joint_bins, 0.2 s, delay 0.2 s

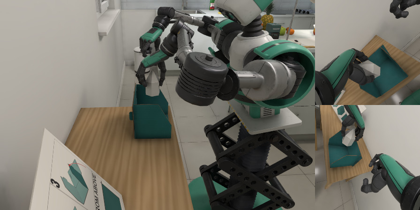R joints 111 91 -79 131 108 -62 -6, 415 -223 227, 8 8 -99, 67 73 11, 27, tips 16 18 106, 16 76 107, 6 43 75, -10 40 66, -21 39 60. L joints 112 30 -83 125 68 -91 83, 418 -20 198, 0 0 -100, -98 20 0, 45, tips 15 -15 124, 21 -75 125, 4 -75 125, -13 -68 122, -27 -70 109. Torso joints 191. Base. Camera 453 824 555, -6 -88 -48, -100 6 1

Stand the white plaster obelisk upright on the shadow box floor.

128 128 128 128 128 128 128 72 128 128 128 128 128 128 128 128 128 128 128 128 128 128 128 116 128 114 130 107 135 134 80 128 128 128 128 128 128 128 128 128 128 128 128 128 128 128 128 128 128 128
